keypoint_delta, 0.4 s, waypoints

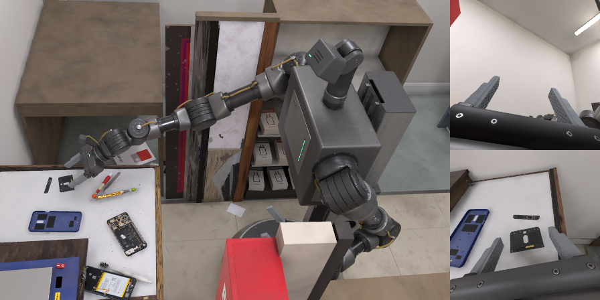R -421 1259 1003, -77 57 -27, -34 0 94, 83. L 230 1087 730, -65 -74 19, 23 5 97, 90. Camera 1300, 7 73 68, 100 -9 0

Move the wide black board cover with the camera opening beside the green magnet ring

R500528495499501502501501502 L500501500
